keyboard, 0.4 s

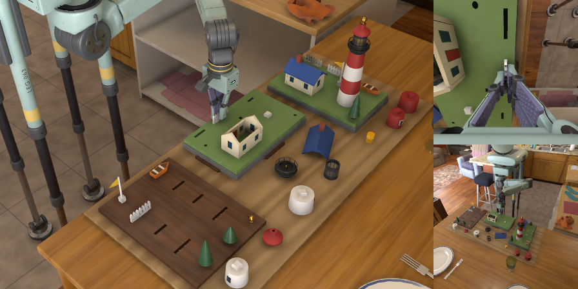R 10 935 1147, 0 100 0, -74 0 67, 3. Base. Camera 996, 0 68 74, 100 0 0

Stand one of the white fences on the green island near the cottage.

> z15
